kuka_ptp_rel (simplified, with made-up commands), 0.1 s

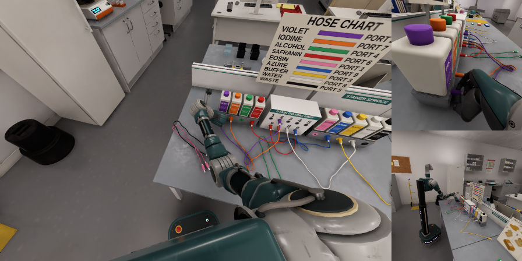R joints 30 -1 -2 62 -47 -95 138, 597 -304 851, 42 -32 -85, -61 -79 0, 0, tips 13 37 106, 18 59 108, 7 45 62, -10 43 56, -22 42 51. Torso joints 805. Base. Head -15 56. Camera 123 -21 1514, 54 -14 -83, -26 -97 0

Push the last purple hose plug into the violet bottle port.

PTP_REL {A1 0.03, A2 -0.03, A3 -0.01, A4 -0.12, A5 -0.02, A6 0.05, A7 0.08}
SET_thumb({thumb_x -2.0, thumb_y -13.5, thumb_z 8.0})
SET_index({index_x -3.0, index_y 13.5, index_z 8.5})
SET_middle({middle_x 0.0, middle_y -1.0, middle_z 4.6})
SET_ring({ring_x 0.0, ring_y -1.5, ring_z 2.1})
SET_little({little_x 0.5, little_y -1.0, little_z 1.6})
